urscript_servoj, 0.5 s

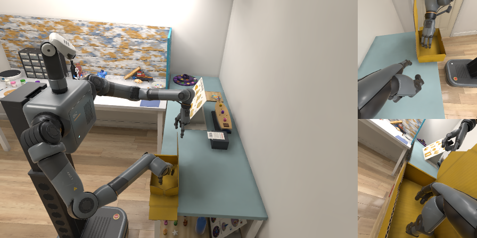R joints 31 32 -52 99 56 -55 -19, 514 8 891, 1 2 -100, 30 95 2, 62, tips 17 7 124, 27 86 125, 6 86 124, -16 86 121. L joints 39 49 -23 83 76 -103 -28, 558 318 1034, -44 24 -87, -43 79 43, 4, tips 38 -71 101, 33 -142 96, 6 -41 65, -13 -38 59. Torso joints 774. Base. Camera 576 -792 1838, -1 83 -56, 100 5 7
servoj([0.5422, 0.5663, -0.9151, 1.7307, 0.9692, -0.9536, -0.3304]) # right
rq_move(90) # right
set_thumb([0.017, 0.007, 0.124]) # right
set_index([0.027, 0.086, 0.125]) # right
set_middle([0.006, 0.086, 0.124]) # right
set_ring([-0.016, 0.086, 0.121]) # right
servoj([0.6857, 0.8470, -0.3959, 1.4438, 1.3252, -1.7936, -0.4871]) # left
rq_move(244) # left
set_thumb([0.038, -0.071, 0.101]) # left
set_index([0.033, -0.142, 0.096]) # left
set_middle([0.006, -0.041, 0.065]) # left
set_ring([-0.013, -0.038, 0.059]) # left
set_torso([0.774])
set_base([0.000, 0.000, 0.0000])

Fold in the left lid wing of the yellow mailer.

servoj([0.6611, 0.5283, -0.9357, 1.5444, 1.2807, -1.0151, -0.7716]) # right
rq_move(89) # right
set_thumb([0.018, 0.007, 0.124]) # right
set_middle([0.006, 0.085, 0.124]) # right
set_ring([-0.016, 0.087, 0.121]) # right
rq_move(245) # left
set_middle([0.006, -0.041, 0.064]) # left
set_ring([-0.013, -0.037, 0.059]) # left
set_base([0.000, 0.000, 0.0001])
